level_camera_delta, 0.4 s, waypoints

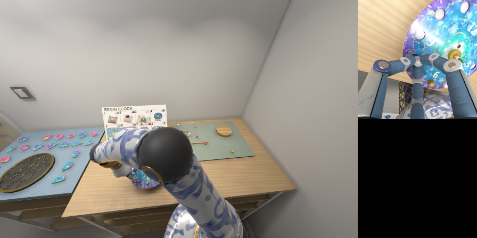R -237 606 294, 13 97 18, 98 -16 11, 10, tips 0 -12 146, 13 7 146, -11 6 146. Base. Camera 705, 0 64 77, 100 0 0

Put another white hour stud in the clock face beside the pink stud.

R499501498500500500490t500510495i488493493m512493493 B500500500
